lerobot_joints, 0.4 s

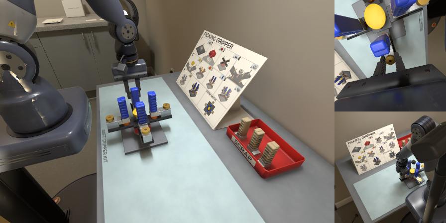R joints -17 29 122 0 28 -72, 335 86 132, 0 0 -100, -100 2 0, 25. Torso joints 538. Base. Camera 293 -478 466, 23 76 -61, 95 -31 -3
{"j1.pos": -17.1, "j2.pos": 29.4, "j3.pos": 122.1, "j4.pos": 0.2, "j5.pos": 28.2, "j6.pos": -71.6, "grip.pos": 23, "t1.pos": 537.6, "forward.pos": 0.0, "left.pos": 0.0, "turn_left.pos": 0.0}

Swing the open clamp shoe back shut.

{"j1.pos": -17.1, "j2.pos": 32.6, "j3.pos": 122.3, "j4.pos": 0.3, "j5.pos": 24.8, "j6.pos": -73.8, "grip.pos": 0, "t1.pos": 537.6, "forward.pos": 0.0, "left.pos": 0.0, "turn_left.pos": 0.0}
